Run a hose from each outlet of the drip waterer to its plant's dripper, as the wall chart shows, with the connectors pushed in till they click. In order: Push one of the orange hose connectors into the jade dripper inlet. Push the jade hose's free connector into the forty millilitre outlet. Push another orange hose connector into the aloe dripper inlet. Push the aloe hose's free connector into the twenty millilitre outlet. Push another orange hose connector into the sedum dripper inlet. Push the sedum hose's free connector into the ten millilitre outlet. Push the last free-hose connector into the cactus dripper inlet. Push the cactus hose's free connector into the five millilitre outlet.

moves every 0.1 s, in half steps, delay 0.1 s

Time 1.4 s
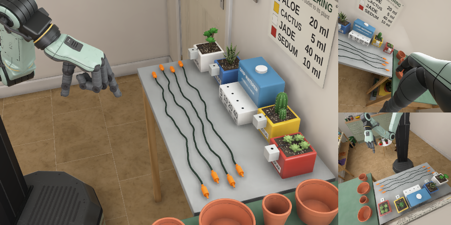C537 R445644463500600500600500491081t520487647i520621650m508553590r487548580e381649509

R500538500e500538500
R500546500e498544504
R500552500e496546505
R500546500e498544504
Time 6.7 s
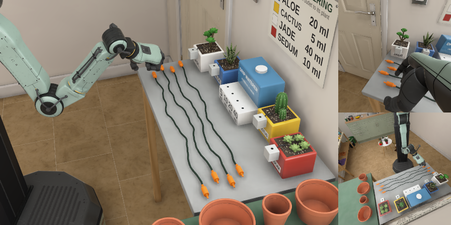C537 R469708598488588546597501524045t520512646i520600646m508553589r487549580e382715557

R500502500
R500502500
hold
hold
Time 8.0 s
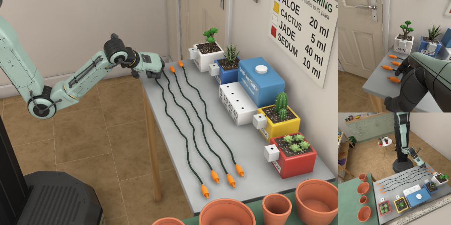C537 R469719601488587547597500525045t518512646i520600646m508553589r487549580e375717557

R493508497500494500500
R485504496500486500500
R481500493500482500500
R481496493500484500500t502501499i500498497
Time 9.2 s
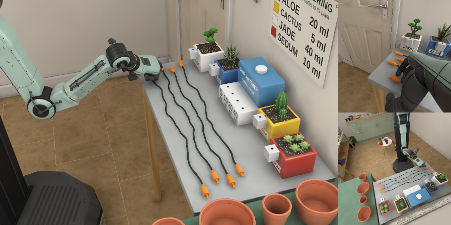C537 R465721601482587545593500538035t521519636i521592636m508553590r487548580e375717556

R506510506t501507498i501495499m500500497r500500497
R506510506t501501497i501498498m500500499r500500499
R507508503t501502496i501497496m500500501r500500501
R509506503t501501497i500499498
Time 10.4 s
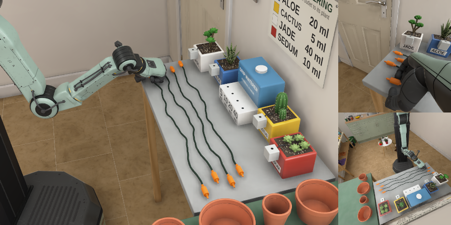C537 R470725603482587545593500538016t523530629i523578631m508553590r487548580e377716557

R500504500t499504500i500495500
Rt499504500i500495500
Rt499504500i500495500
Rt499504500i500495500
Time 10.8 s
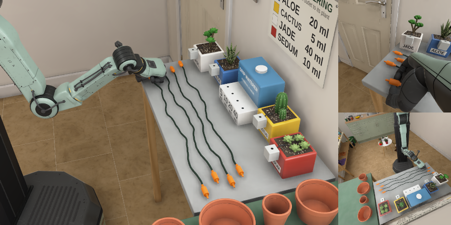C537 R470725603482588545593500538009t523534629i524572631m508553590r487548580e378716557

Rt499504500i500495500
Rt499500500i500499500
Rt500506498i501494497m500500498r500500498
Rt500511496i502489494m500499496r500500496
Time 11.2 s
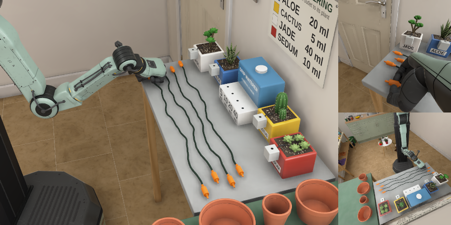C537 R470725603482588545593500538005t523537629i524569631m508553590r487548580e378716557

R497500499t501514494i503487492
R497494499m500500496r500500496
R496482498t501511495i502488494m500500496r500500497
R492472496t501507498i500492497m500500496r500500497
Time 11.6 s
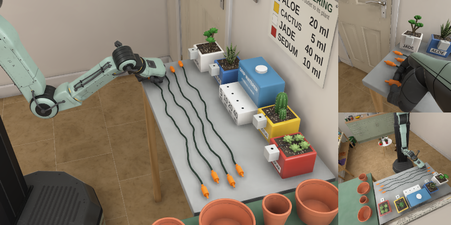C537 R470725603482588545593500537002t523539628i526567630m508552585r487548575e378716557

R492474496t501506498i500494497m500500496r500501497
R494482499m500500496r500501497
R497490499t500506497i501493496m500500496r500501497
Rm500500497r500501497
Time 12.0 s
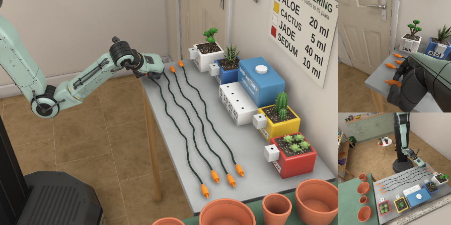C537 R468720602482588545593500537002t522538629i525567631m508552580r487549571e378716557

hold
Rm500501498r500501498
hold
hold
R500488500498496494500t501509497i502491495m500501500r500501500
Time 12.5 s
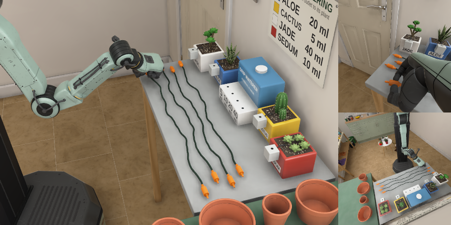C537 R468720602482587545593500538003t522538628i525567631m508553576r486551568e379716557

R501474502493492486500t501510496i502490494
R507462507487488477500t501511496i502489494
R513452513482482469500
R524448515477478462500
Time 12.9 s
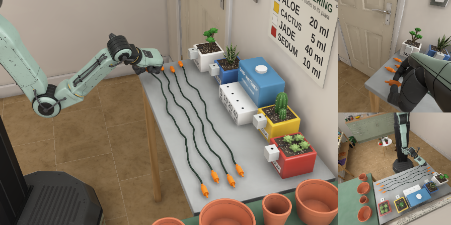C537 R469715602489591539590493543003t522538628i525567631m508554576r486552568e380715558

R536448517474476457500
R543450522474474455500
R544452523476474456500t502513494i502487493
R544456523476474456500t502515493i503485491
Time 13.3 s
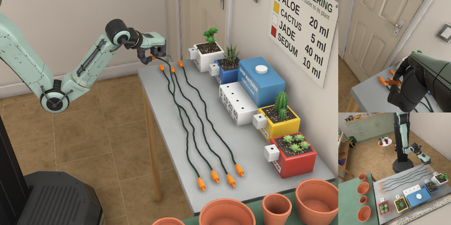C537 R478703605513597521575476561003t522539629i525567631m508554576r486552568e387713561

R546458522474476455500t502517492i503484490
R546462522476476453500t502519491i504482489
R546470522477474455500t502521489i504480487
R548482521476474456500t503522489
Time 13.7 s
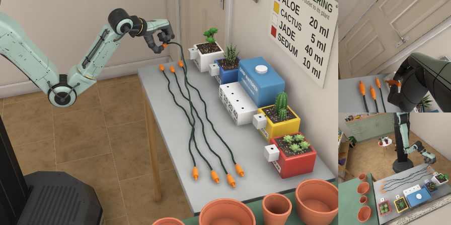C537 R489694610543590508552468580003t522539628i525566631m508554576r486552568e392710565

R550490522474476455500i504480487
R552500523476476453500
R550506522477474455500
R549510520477476458500
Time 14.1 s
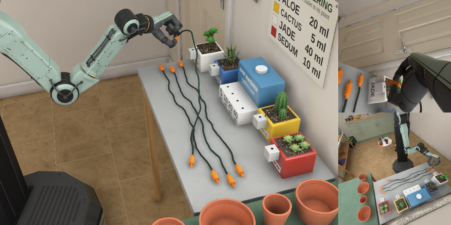C537 R502690615570572503524472593002t521539629i525566630m508554576r486552568e394709567

R548510518479478461500
R541514514484484469500
R534514508491490479500
R522512504495494489500
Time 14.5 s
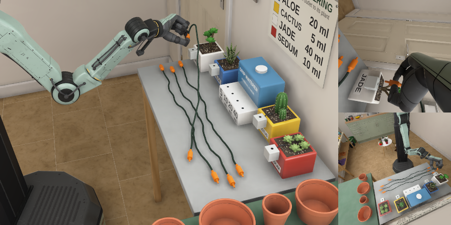C537 R513692619586550506503484599002t521539629i525566630m508554576r486552568e395709567

R510508501t503521489i504481488m500500499r500500499
R504506499t502518491i503483490
Rt502514493i503487492m500501498r500501498
Rt501511495i502490494
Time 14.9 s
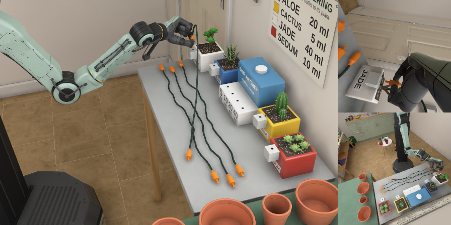C537 R517694619588546507499487599002t521539629i525566631m508554575r486552567e396708567

R500500500m501500500r500501500
Rm500499501r500500501
hold
hold
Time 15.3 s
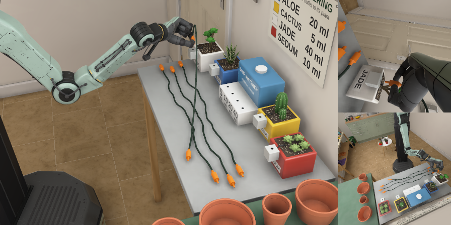C537 R517694619588546507499487599003t521539629i525567631m509554575r486553566e396708567

hold
hold
hold
hold
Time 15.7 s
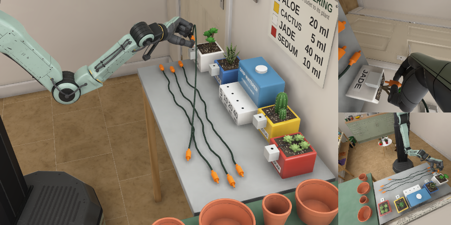C537 R517694620588546507499487599003t521539629i525567631m508554575r486553567e396708567

hold
hold
hold
hold
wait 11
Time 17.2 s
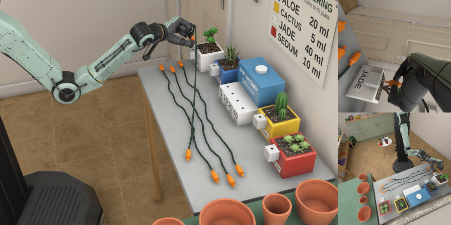C537 R517694619588546507499487599003t521539629i525567631m508554575r486553567e396708567

hold
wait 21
R500502500501496497500
R501506497501494497500
R501506497501496497500
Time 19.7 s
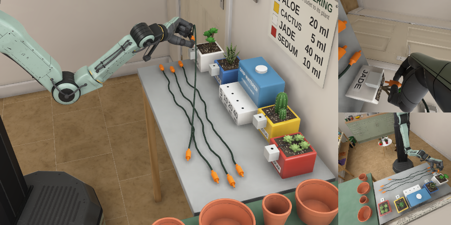C537 R517694620589545509497486599003t521539629i525567631m508554575r486553567e395708566

R502506499501496497500
R500508500
R500510500500500500500
R498510501
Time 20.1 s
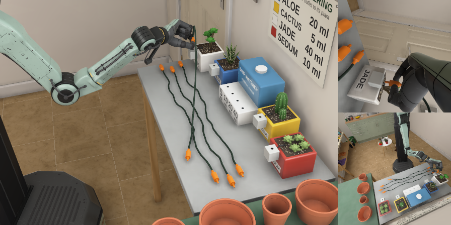C537 R517696619589544511495486599003t521539629i525567631m508554575r486553567e395709566

R498510501
R499510498
R499510498
R500510500i502489494r500499500
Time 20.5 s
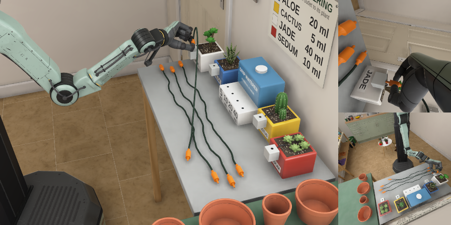C537 R517698619589544511495486599003t521539629i525566631m508554575r486553567e394709565

R500512500t502514493i503487492
R500514500t502516492i503485491
R500514500t503518491i504483490
R502514499t503520490i503481488
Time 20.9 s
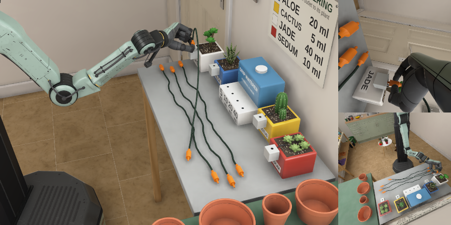C537 R517699619589544511495486599002t520539628i525567631m508554575r486552567e393710565

R501514497501500502500t504522488i504479486
R501516497503500501500
R501518497504500502500
R501518497504500502500
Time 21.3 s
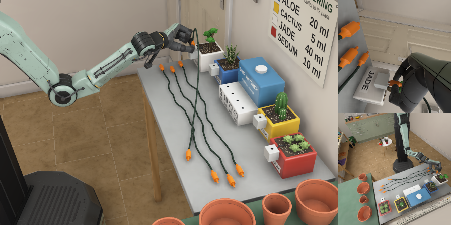C537 R516699619589543511495484599002t519540628i525567631m508554575r486552567e393710565

R502520499503500501500
R501520497503500501500
R501522497504500502500
R502522496
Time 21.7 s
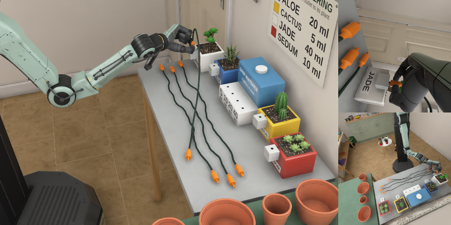C537 R516700619590543513495480598002t518540628i525567631m508554575r486552567e392710564

R501524497501500502500
R502524499
R502520499t507521490
hold
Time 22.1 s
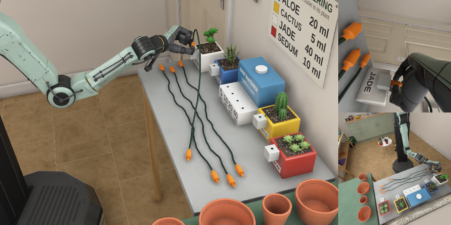C537 R516701619589543513495479598001t518540628i525567631m508554575r486552567e391711564

hold
hold
R503506501492500503500t504511495i502488493
R502496503487500502500t500499500i500499500
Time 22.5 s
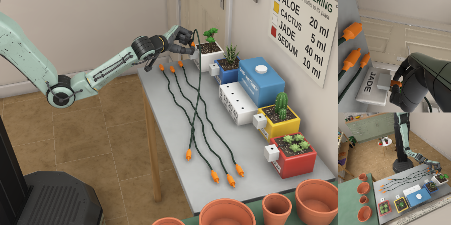C537 R516701619589543513496480598001t518540628i525567631m508554575r486552567e391711564

R502494503490500499500i500501500
hold
Rt499500500i500501500
R503496501t499499500i500501500
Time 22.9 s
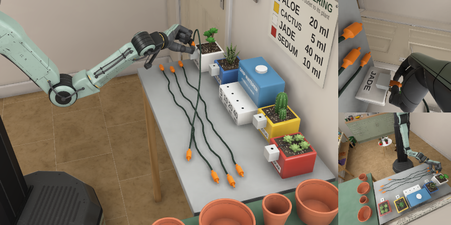C537 R516701619589544510496486599004t518538629i525569631m508554575r486552567e393710565

Rt500495500i500505500m500500501r500500501
Rt502491501i499512499m500499506r500498506
Rt504492500m500499507r500497508
Rt503498500i499505499m500500507r500497508
